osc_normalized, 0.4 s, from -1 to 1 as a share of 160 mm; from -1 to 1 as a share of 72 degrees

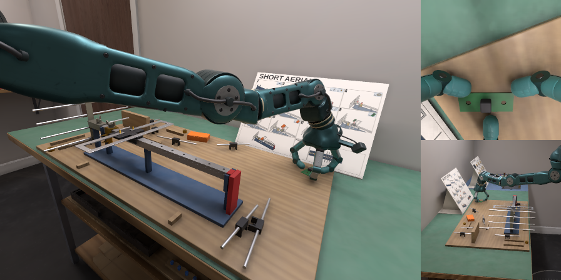R 655 -328 10, 0 0 -100, -64 76 0, 48, tips 0 -32 136, 28 16 136, -28 16 136. Base. Camera 46 -362 315, 78 50 -38, 56 -83 5

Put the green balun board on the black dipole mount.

[0.000, 0.000, 0.000, 0.000, 0.000, 0.000, 0.50, 0.000, 0.035, 0.000, -0.038, -0.024, -0.003, 0.029, -0.016, -0.002, 0.000, 0.000, 0.000]
